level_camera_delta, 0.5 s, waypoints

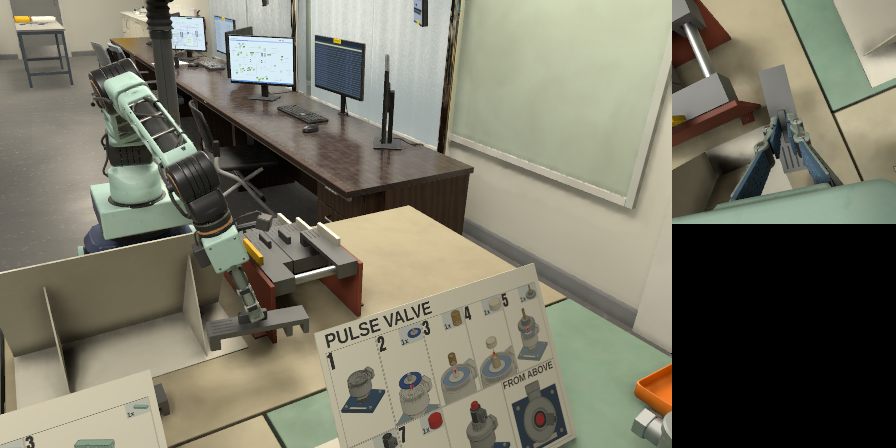R -145 568 846, 28 95 10, 34 -1 -94, 12. Base. Camera 1557, 1 42 91, 100 -2 0

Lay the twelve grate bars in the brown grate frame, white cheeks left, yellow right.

R551396568502567499488 B500500500
